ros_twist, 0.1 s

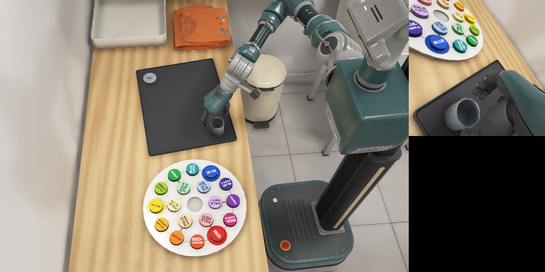R 409 -202 75, 0 -1 -100, 86 51 0, 58, tips 15 10 125, 23 83 126, 6 83 126, -10 40 66, -21 39 60. Base. Camera 532 599 1232, -5 -54 -84, -99 11 -1

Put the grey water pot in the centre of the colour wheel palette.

twist: {linear: {x: 0.004, y: 0.005, z: -0.065}, angular: {x: 0.00, y: 0.00, z: 0.00}}
gripper: {position: 0.057}
thumb: {thumb_x: 0.000, thumb_y: 0.000, thumb_z: 0.000}
index: {index_x: 0.000, index_y: 0.000, index_z: 0.000}
middle: {middle_x: 0.000, middle_y: 0.000, middle_z: 0.000}
ring: {ring_x: 0.000, ring_y: 0.000, ring_z: 0.000}
little: {little_x: 0.000, little_y: 0.000, little_z: 0.000}
cmd_vel: {linear: {x: 0.000, y: 0.000}, angular: {z: 0.00}}
